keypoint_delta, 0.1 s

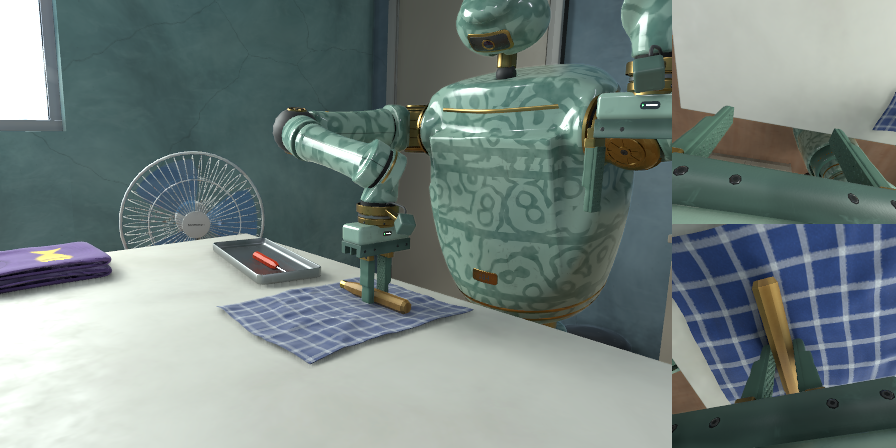R 68 270 843, -1 100 0, -78 0 -62, 22. L 335 80 558, 0 100 0, -61 0 79, 110. Base. Camera 288, 0 18 98, 100 -1 0

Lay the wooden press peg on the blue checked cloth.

R500501500511499508487499490 B500500500
